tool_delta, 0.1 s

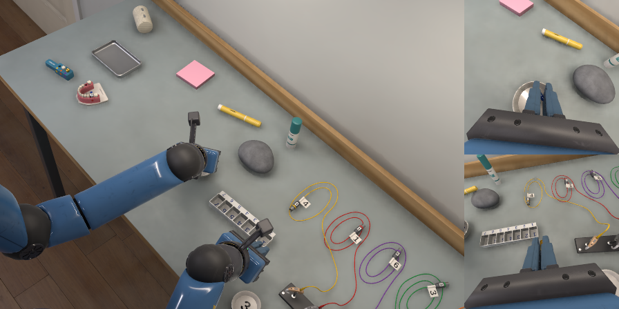R 131 986 512, 48 71 52, 74 0 -68, 7. L 15 1024 783, 22 72 66, 96 -5 -27, 11. Camera 1053, 6 79 61, 100 -8 0

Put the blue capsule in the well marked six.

R500500500500500500498 L496500504501500499500
